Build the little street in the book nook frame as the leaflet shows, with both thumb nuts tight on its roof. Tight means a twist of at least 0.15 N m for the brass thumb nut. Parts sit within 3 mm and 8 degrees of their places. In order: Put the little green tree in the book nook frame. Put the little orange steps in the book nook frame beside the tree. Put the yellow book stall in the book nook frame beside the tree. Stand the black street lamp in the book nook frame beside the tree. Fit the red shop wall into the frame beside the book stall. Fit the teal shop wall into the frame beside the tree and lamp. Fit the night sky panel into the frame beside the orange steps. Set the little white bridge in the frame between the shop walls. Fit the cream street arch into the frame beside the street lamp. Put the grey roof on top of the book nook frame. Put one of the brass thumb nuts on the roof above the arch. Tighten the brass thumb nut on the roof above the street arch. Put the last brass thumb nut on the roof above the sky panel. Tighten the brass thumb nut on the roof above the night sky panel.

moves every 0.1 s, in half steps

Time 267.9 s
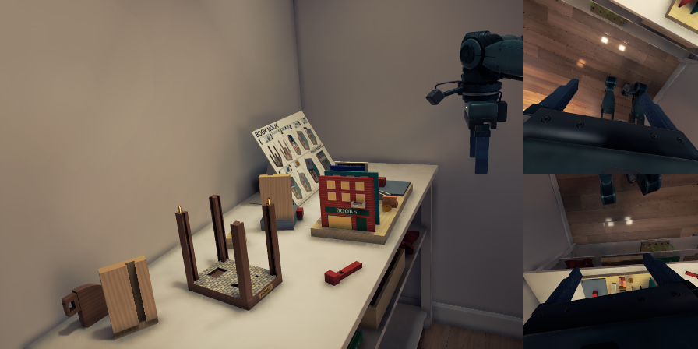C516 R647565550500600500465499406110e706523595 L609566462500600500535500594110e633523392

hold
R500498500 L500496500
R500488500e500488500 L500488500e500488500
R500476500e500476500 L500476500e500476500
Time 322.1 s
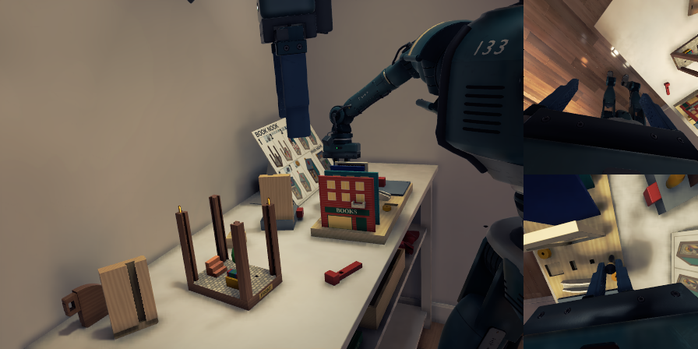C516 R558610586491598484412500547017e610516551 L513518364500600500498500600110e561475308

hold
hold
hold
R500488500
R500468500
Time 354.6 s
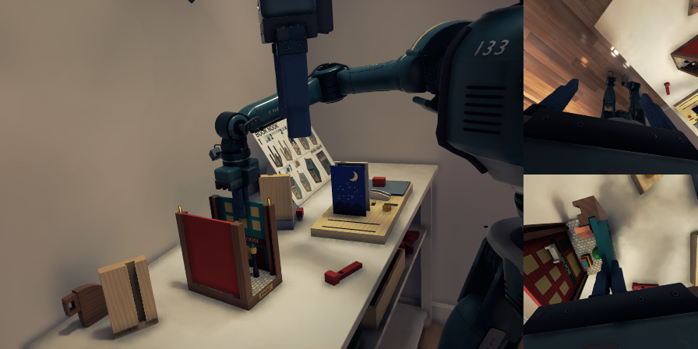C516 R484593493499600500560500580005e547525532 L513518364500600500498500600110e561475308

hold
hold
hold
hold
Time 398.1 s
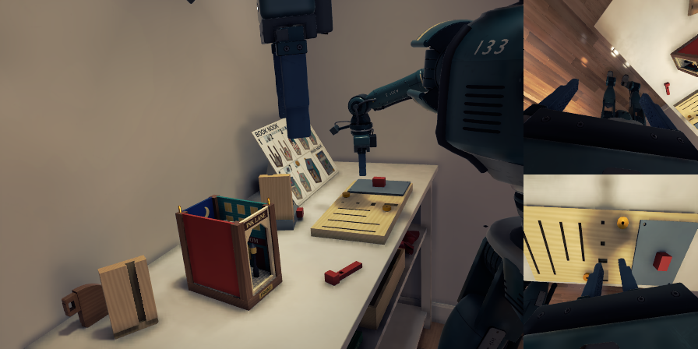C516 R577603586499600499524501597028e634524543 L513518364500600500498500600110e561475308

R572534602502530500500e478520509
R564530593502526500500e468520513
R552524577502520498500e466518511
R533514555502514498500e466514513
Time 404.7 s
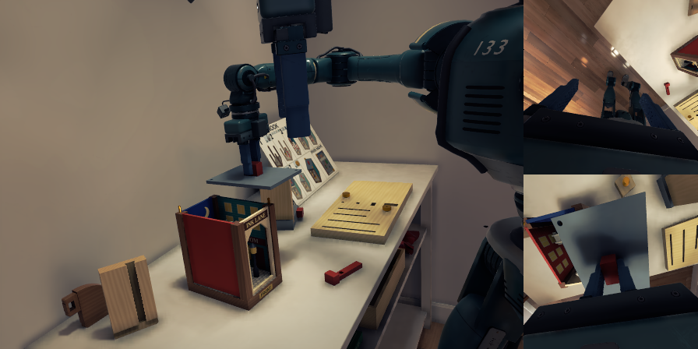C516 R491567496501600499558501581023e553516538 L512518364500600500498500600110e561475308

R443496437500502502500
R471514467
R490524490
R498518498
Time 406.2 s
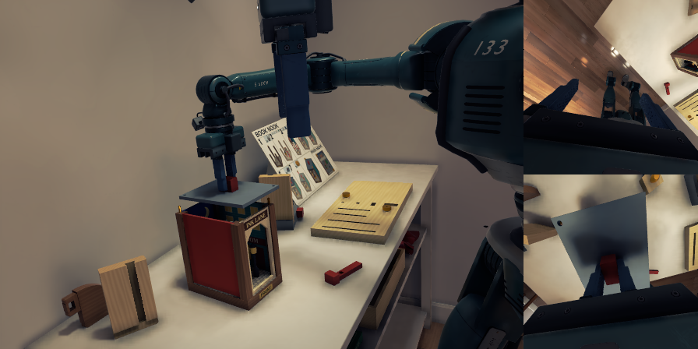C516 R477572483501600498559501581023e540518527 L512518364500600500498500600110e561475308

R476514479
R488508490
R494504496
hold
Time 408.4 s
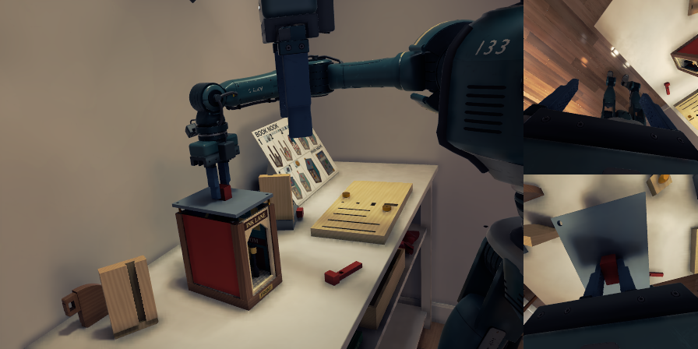C516 R475574481500600499559501581023e537519523 L513518364500600500498500600110e561475308

R504500504
R516494512
R527488523
R533488527500502500500e527490533
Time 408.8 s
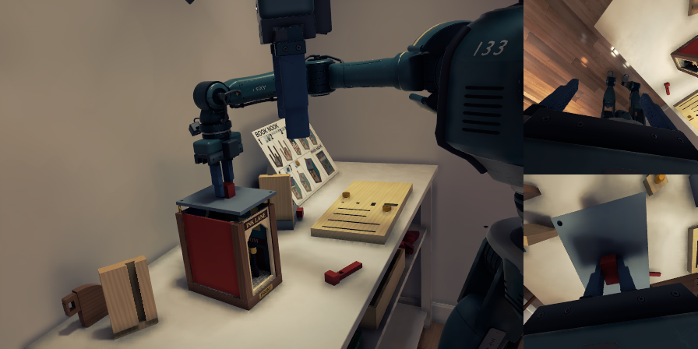C516 R477574483500600499558500581023e540519526 L512518364500600500498500600110e561475308

R529492525e527490529
R520496516
R512498510
hold
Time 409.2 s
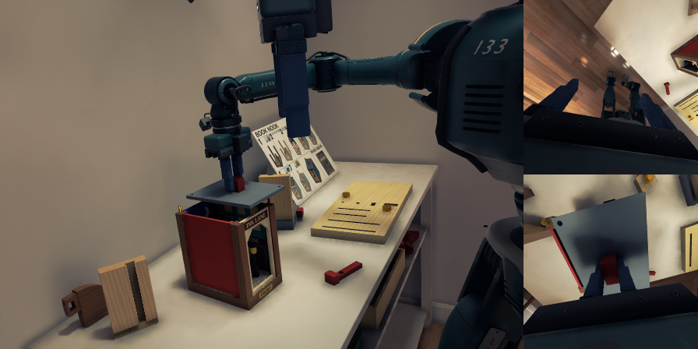C516 R482572488500600499559501581023e544517530 L513518364500600500498500600110e561475308

hold
hold
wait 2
R482500484
R465502469
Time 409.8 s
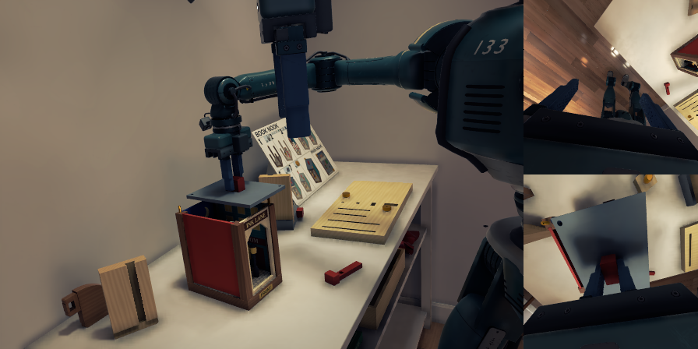C516 R481572487500600499559501581023e543517529 L513518364500600500498500600110e561475308

R465506467
R477506477
R486504488
R492500494
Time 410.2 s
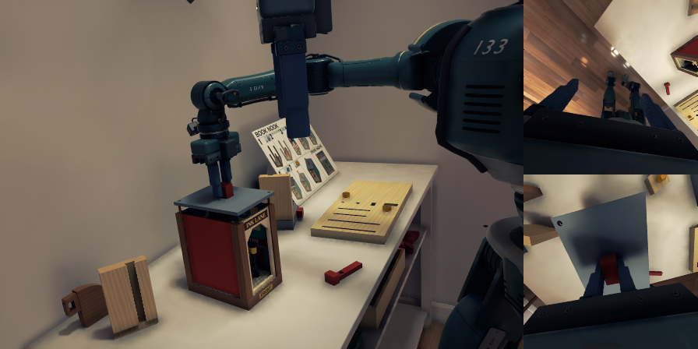C516 R476574482500600499559500581023e538518524 L512518364500600500498500600110e561475308

hold
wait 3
R500500500
hold
hold
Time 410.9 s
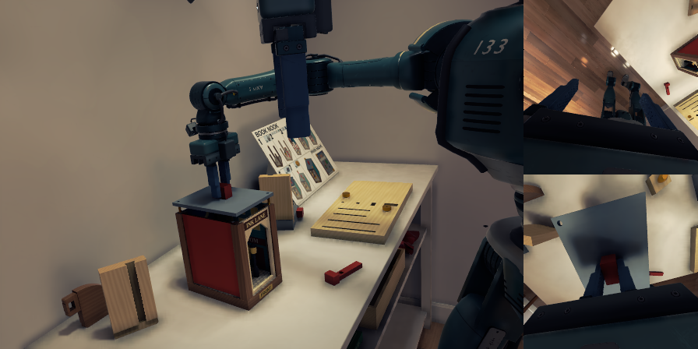C516 R475574481500600499559501581023e537518523 L513518364500600500498500600110e561475308

R500500500498498500500
hold
hold
R498500500
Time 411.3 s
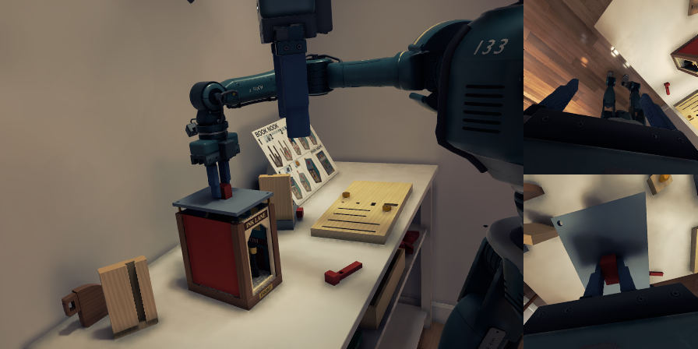C516 R475574481500600498558501581023e537518523 L513518364500600500498500600110e561475308

R498506500
R500512500
R502516500
R502520500
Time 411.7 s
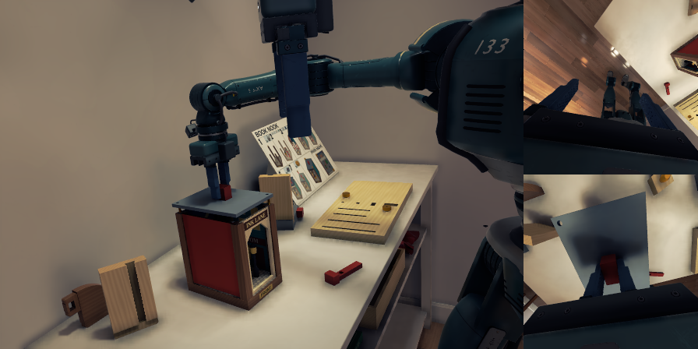C516 R475574481500600498558501581023e537519523 L513518364500600500498500600110e561475308

R502522500
hold
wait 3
R502510500
R506500502
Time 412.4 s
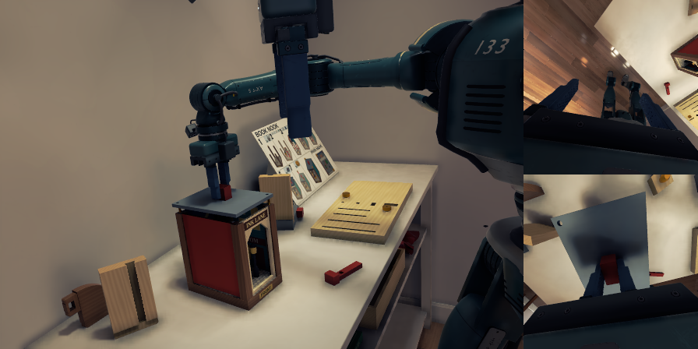C516 R475574481500600498558501581023e537519523 L513518364500600500498500600110e561475308

R520494508
R534488515
R540488517
R534492515
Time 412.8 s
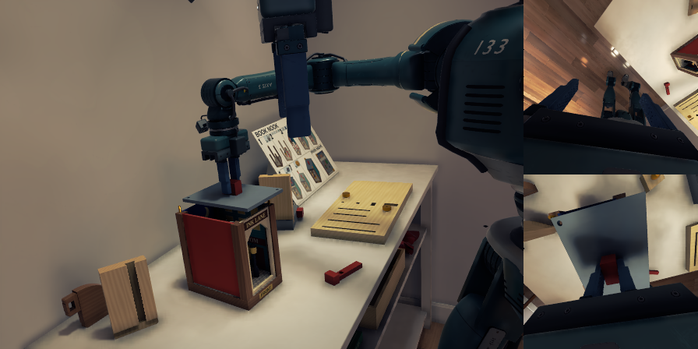C516 R481573484500600498558501581023e542518528 L513518364500600500498500600110e561475308

R524496511
R514496506
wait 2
R500500500
hold
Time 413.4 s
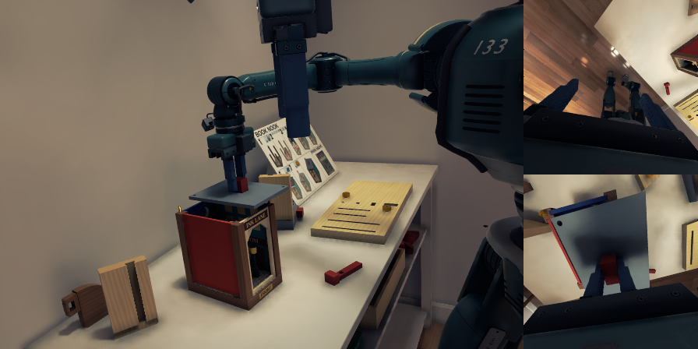C516 R484572485500600498558501581023e544518531 L513518364500600500498500600110e561475308

hold
R476502489
R456504481500502500500
R456504479
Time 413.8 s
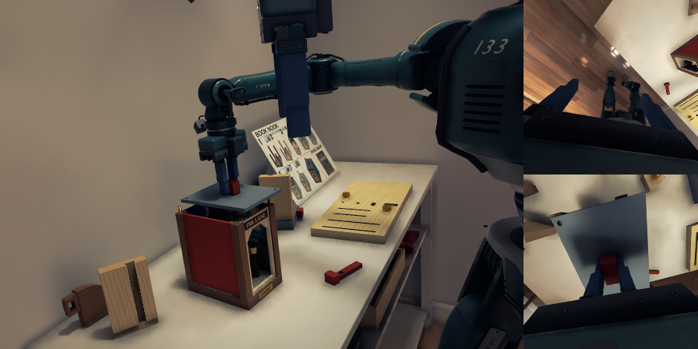C516 R478573483501600498559501581023e541518527 L512518364500600500498500600110e561475308

R468506487
R482504494
R492502496
R496500498
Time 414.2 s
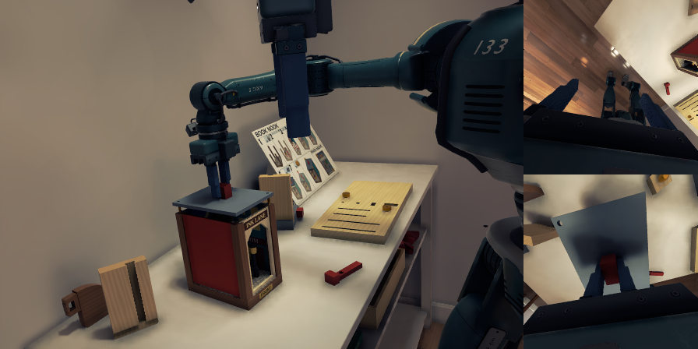C516 R475574481500600498559501581023e537519523 L513518364500600500498500600110e561475308

hold
hold
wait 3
R502500500502500498500
hold
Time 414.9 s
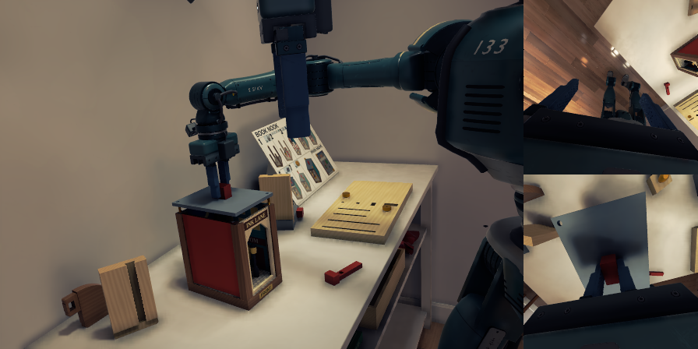C516 R475574481501600499559501581023e537519523 L513518364500600500498500600110e561475308

R500500500500500500500
R500504500
R502512500
R500516500
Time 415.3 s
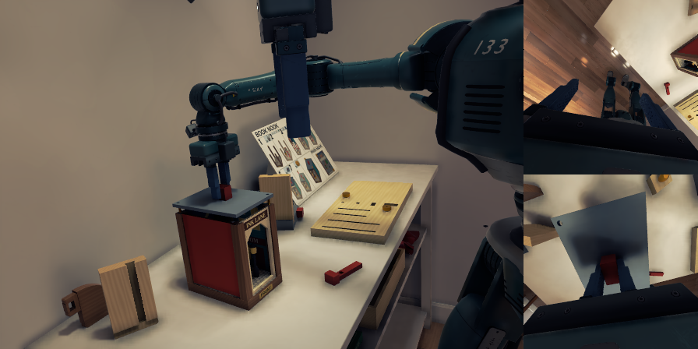C516 R475575481501600499559501581023e537519523 L513518364500600500498500600110e561475308

R500520502
hold
hold
hold
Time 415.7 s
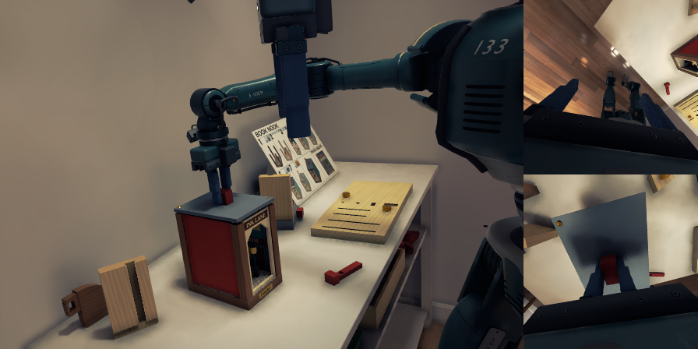C516 R475577481501600498559501580023e537520523 L513518364500600500498500600110e561475308

hold
hold
R498508500
R498514500
R498512500
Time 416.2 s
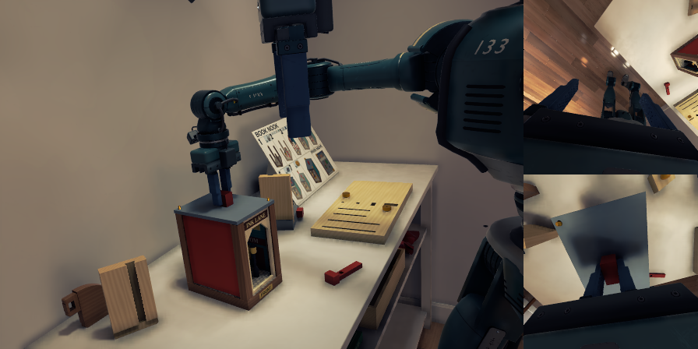C516 R475578481500600499559500581023e537521523 L513518364500600500498500600110e561475308

R500508502
hold
hold
R500508502498498498521
hold
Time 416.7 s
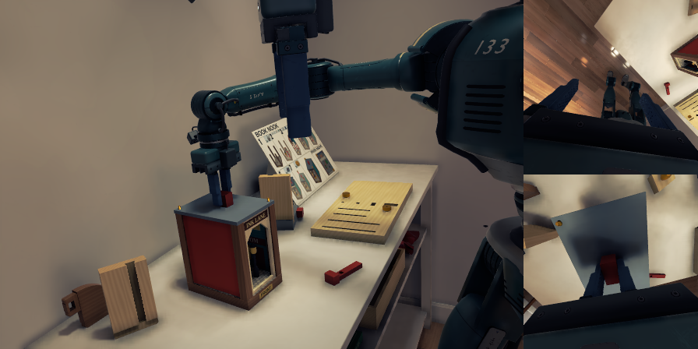C516 R475578481500600499559501581024e537521523 L513518364500600500498500600110e561475308

hold
R500502500500500500500
hold
hold
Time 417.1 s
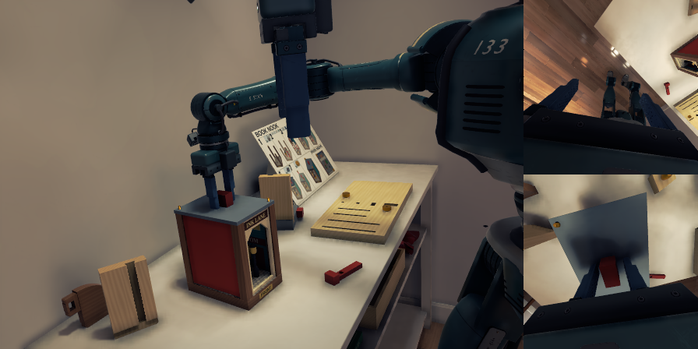C516 R475580482501600499559500581044e537521523 L513518364500600500498500600110e561475308

R500490498
R500476498
R500454500
R500430504e502464502 Le502500500
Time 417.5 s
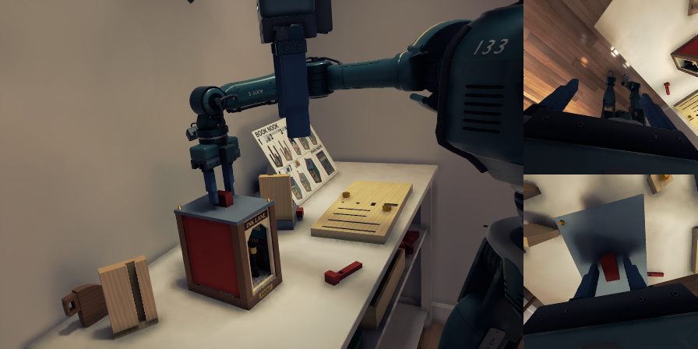C516 R475575481501600499559500581044e537519523 L513518364500600500498500600110e561475308

R511430526500494500500
R531456565500484500500
R544490597500476500500
R549516613500472500500
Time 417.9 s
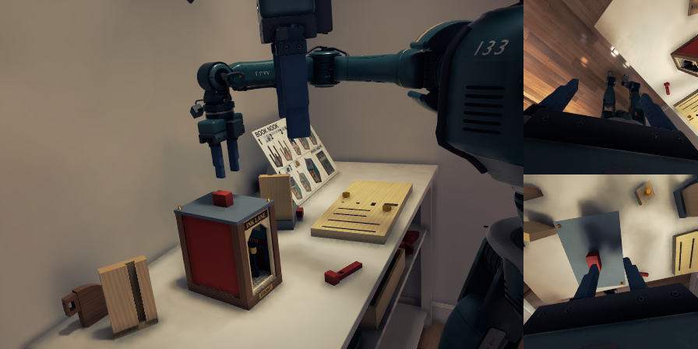C516 R480565493500600499550501586044e545515531 L513518364500600500498500600110e561475308

R555530613500470498500
R562532607500470498500
R568532604500470500500
R574532600500470500500
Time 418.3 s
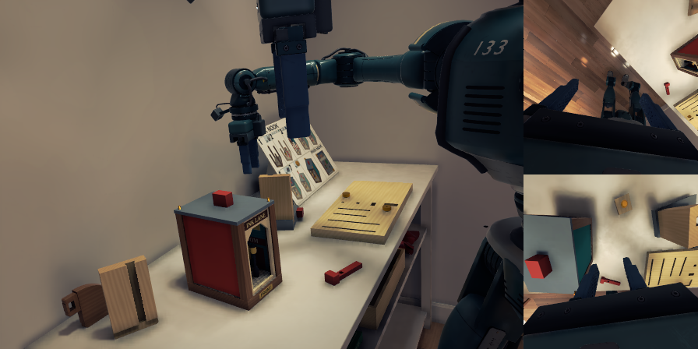C516 R493571516501600499530501595044e563518544 L512518364500600500498500600110e561475308

R580532596500470500500
R584532590502470500500
R590534584502470500500
R596534578500468500500
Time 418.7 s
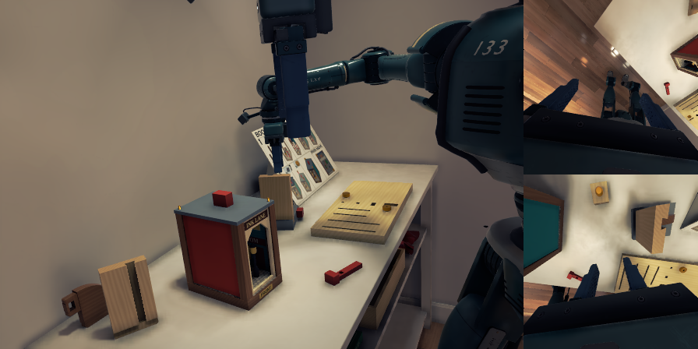C516 R511578536500600500509500600044e584518551 L513518364500600500498500600110e561475308

R602534572500468500500
R605536564500468500500
R609536556500468500500e604492494
R611536551500466500500e604494486
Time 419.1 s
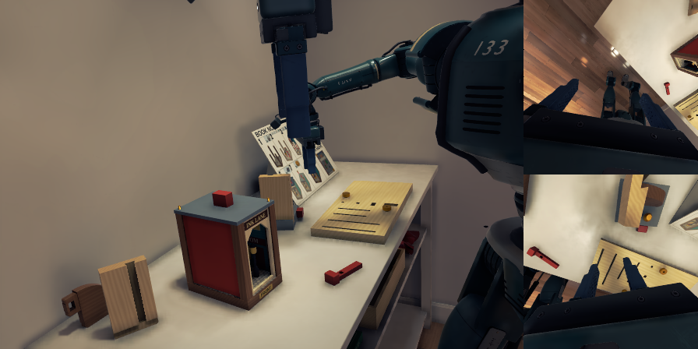C516 R534586550500600500485500599044e607516551 L513518364500600500498500600110e561475308

R615536543500466500500e605490478
R617536535500466500500e597488472
R619536525500464500500e597486464
R620538515500464500500e593486458
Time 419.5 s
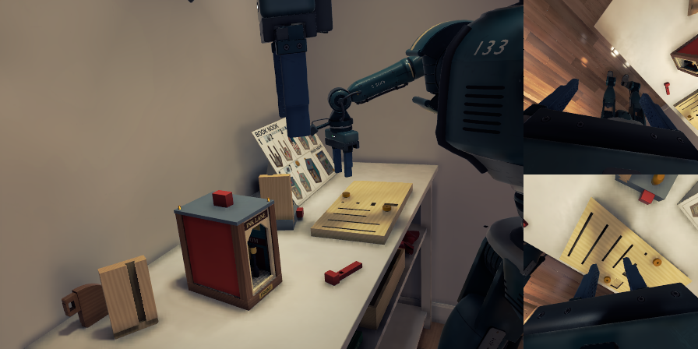C516 R559594557499600501461499592044e629514545 L513518364500600500498500600110e561475308

R620540507500464500500e585484454
R618544503500464500500e577482452
R598556498500470500500e553494463
R562576497500482500500e516510488
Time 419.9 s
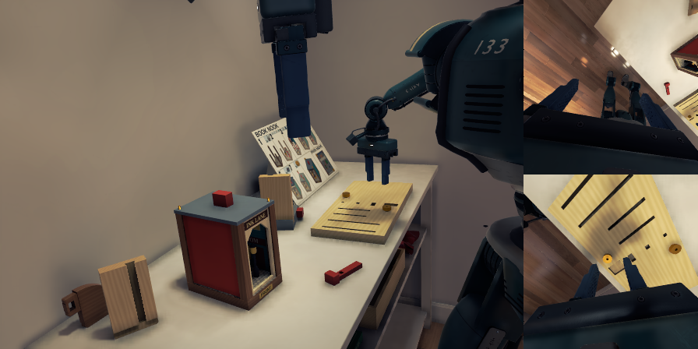C516 R583603558499600501439499579044e645511536 L513518364500600500498500600110e561475308

R528576499498490500500e492518508
R510558500e484516514
R502536500500500500500e488512510
R500520500
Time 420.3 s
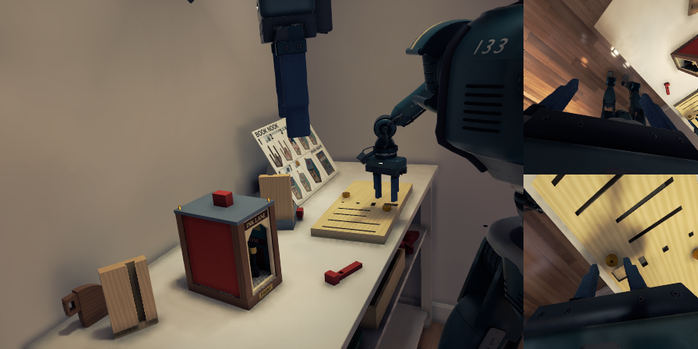C516 R587616558499600500436499577044e643515538 L513518364500600500498500600110e561475308

R498508500
hold
hold
hold
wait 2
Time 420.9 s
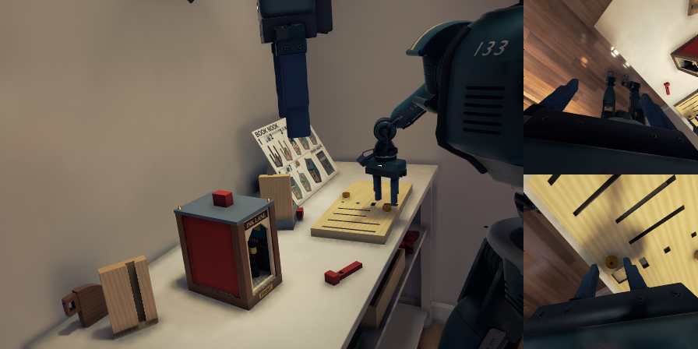C516 R587617558499600500436499577044e642515538 L513518364500600500498500600110e561475308

R504514504500500500495
R506528506
R504530506502500500500
R500524502
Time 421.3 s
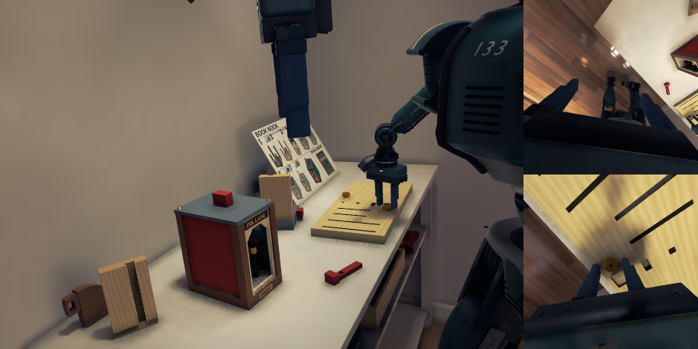C516 R587622559499600500436499577039e640517539 L513518364500600500498500600110e561475308

R500516500
R500510500
hold
hold
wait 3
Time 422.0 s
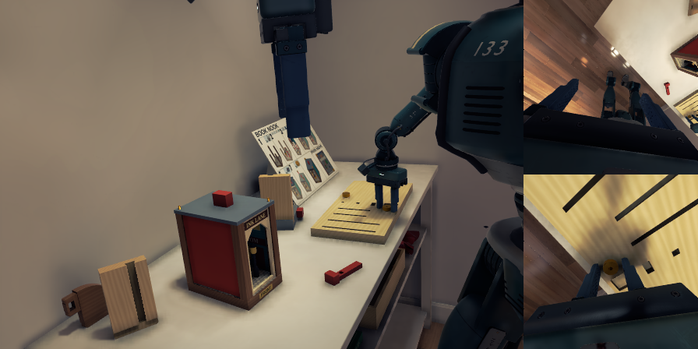C516 R587624559499600501436499577039e639518540 L513518364500600500498500600110e561475308

R500500500500500500461
hold
hold
hold
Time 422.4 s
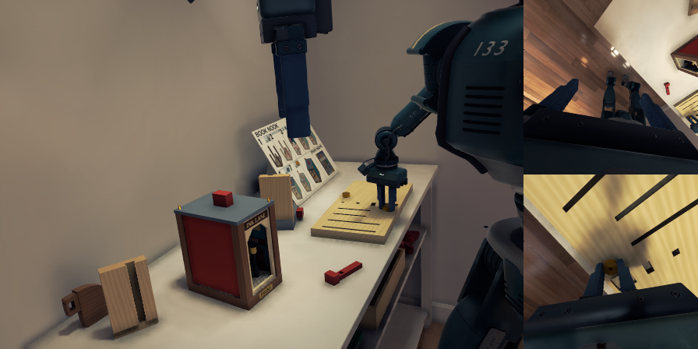C516 R587624559499600501436499577024e639518540 L513518364500600500498500600110e561475308

hold
hold
R500490500
R500470500e516494488
R484452498500488500500
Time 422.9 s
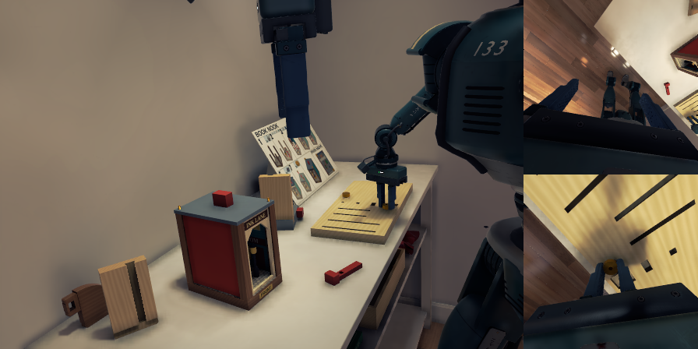C516 R587622559499600501436499577023e640517539 L512518364500600500498500600110e561475308

R454442491500468500500
R420442486500446500500e464490521
R394448480500428500500e447500531
R383452471500418500500e429506536
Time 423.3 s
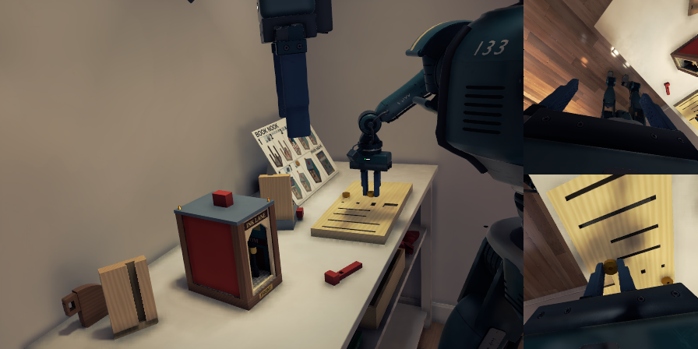C516 R575611557499600501417499556023e635515542 L513518364500600500498500600110e561475308

R383452463500414500500e423508534
R385452455500416500500e419512532
R389452447500416500500e415514528
R391450440500416502500
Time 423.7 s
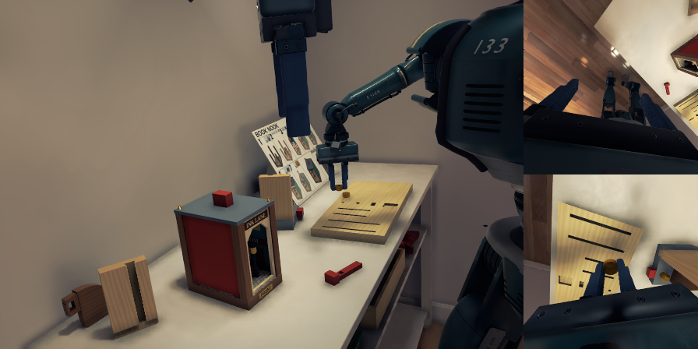C516 R547599547499600500401499489023e618517549 L513517364500600500498500600110e561474308

R398454432500418500500
R404452424500418500500
R410454418500418500500
R416454410500420502500
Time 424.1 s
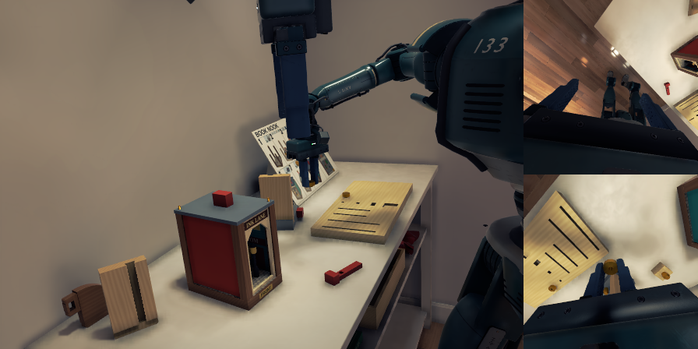C516 R526589531500600500425499434023e597518552 L513518364500600500498500600110e561474308

R422454404500420502500
R428454398500420500500
R436454393500420500500
R445454389500422500500
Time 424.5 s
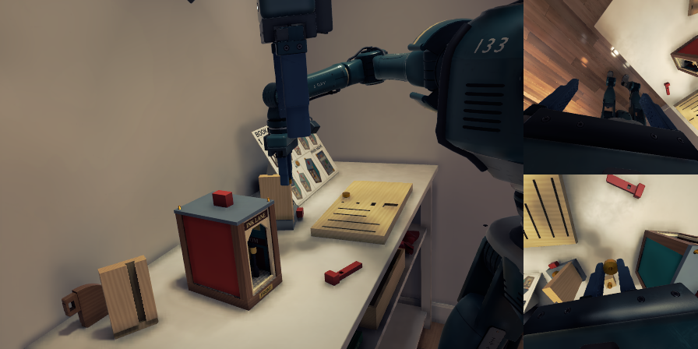C516 R511580510500600499475499403023e575518549 L513518364500600500498500600110e561474308

R453454387498422500500
R459458389498426500500e409484454 Le500500502
R466462397500432502500e417480452 Le498508500
R478480421500448502500
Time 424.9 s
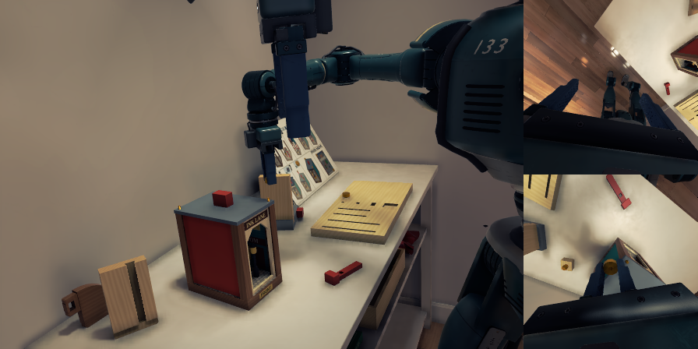C516 R502571486500600499529499404023e555515539 L513518364500600500498500600110e561475308

R489506458500472500500
R494522486498490500500
R498520496
R500510498500500500500
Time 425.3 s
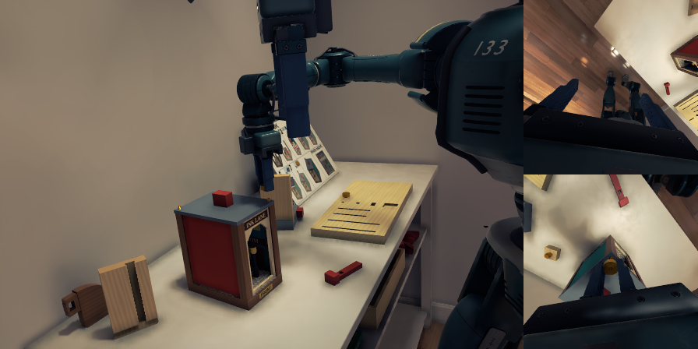C516 R500573480500600498541498409023e551516536 L513518364500600500498500600110e561475308

hold
hold
hold
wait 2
R502506500
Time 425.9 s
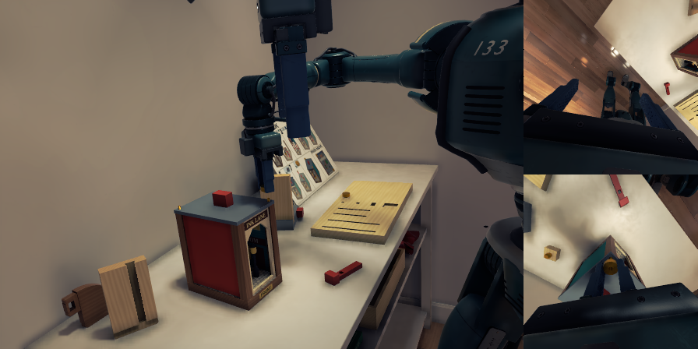C516 R500573480500600499541499409023e551516536 L513518364500600500498500600110e561475308

R504510500502500498500
R504512500
R500510500
R500510500
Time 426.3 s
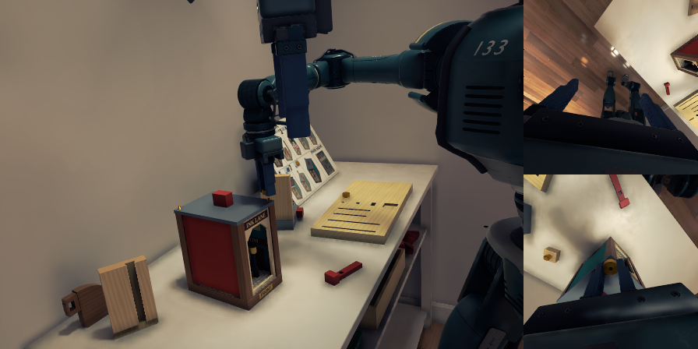C516 R500576480501600500541499409023e550517536 L513518364500600500498500600110e561475308

R500510500
R500510500
R500508500
R500506500
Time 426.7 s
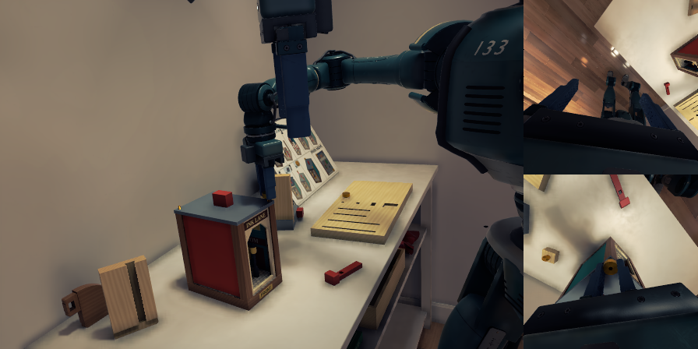C516 R500577480501600500541499409023e550517536 L513518364500600500498500600110e561475308

hold
hold
hold
hold
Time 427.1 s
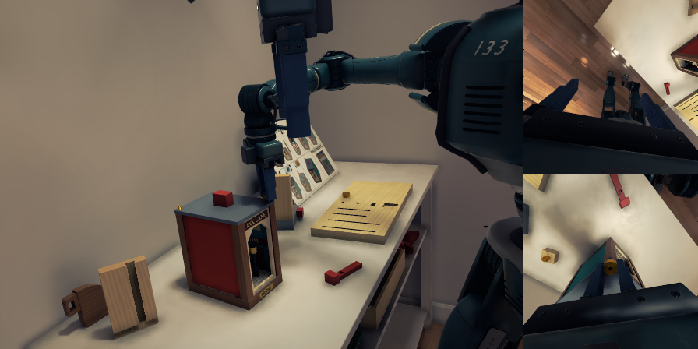C516 R501578480501600500541499409023e550518536 L513518364500600500498500600110e561475308

hold
hold
hold
hold
R500500500500546500500
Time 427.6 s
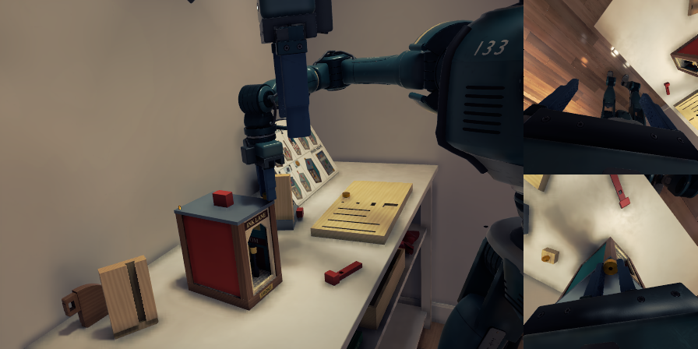C516 R501578480501600500538499408023e550518536 L513518364500600500498500600110e561475308

R500500500500594500500
R500500500500616500500
R500500500502618500500e500496502
R500500500502618500500
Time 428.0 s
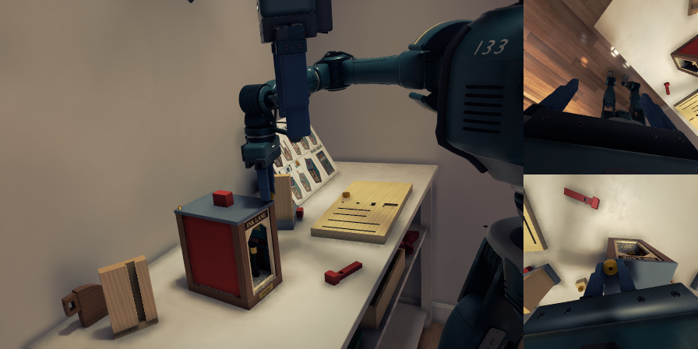C516 R501578480500600499467499406023e551518536 L513518364500600500498500600110e561475308

R500500500500618500500
R500500500500618498500
R500500498502618498500e496496498
R498500498502618498500
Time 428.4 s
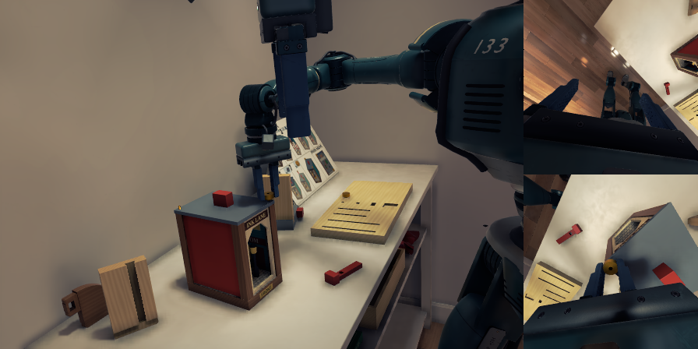C516 R501578480500600499404500473023e551518536 L513518364500600500498500600110e561475308

R498500498500618498500
R500500500500618498500
R500500500500618498500e498498500
R498500502502618498500
